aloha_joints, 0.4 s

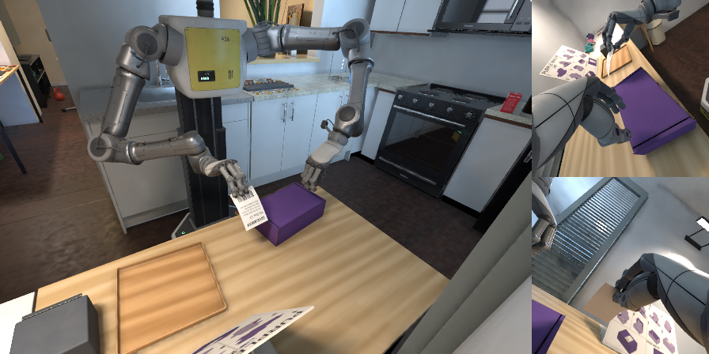R joints 5 33 -37 124 123 45 -102, 595 -141 982, 88 7 -48, 48 4 88, 0, tips 18 46 133, 24 58 135, 6 59 135, -11 54 131. L joints 89 48 -125 86 -7 23 84, 628 115 953, 1 1 -100, -13 99 0, 41, tips 14 -22 134, 25 -79 136, 7 -79 135, -11 -80 131. Torso joints 830. Base. Camera 1098 -416 1397, -69 49 -53, 55 83 5
[1.549, 0.843, -2.189, 1.506, -0.130, 0.405, 1.461, 0.39, 0.014, -0.022, 0.134, 0.025, -0.079, 0.136, 0.007, -0.079, 0.135, -0.011, -0.080, 0.131, 0.094, 0.578, -0.645, 2.165, 2.146, 0.778, -1.785, 0.00, 0.018, 0.046, 0.133, 0.024, 0.058, 0.135, 0.006, 0.059, 0.135, -0.011, 0.054, 0.131, 0.830, 0.000, 0.000, 0.000]

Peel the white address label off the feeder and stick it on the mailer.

[1.548, 0.844, -2.188, 1.506, -0.130, 0.405, 1.461, 0.39, 0.013, -0.023, 0.134, 0.025, -0.079, 0.136, 0.007, -0.079, 0.135, -0.011, -0.080, 0.131, 0.152, 0.364, -0.777, 2.085, 2.081, 0.836, -1.902, 0.00, 0.016, 0.055, 0.130, 0.024, 0.051, 0.132, 0.007, 0.056, 0.134, -0.011, 0.054, 0.131, 0.830, 0.000, 0.000, 0.000]
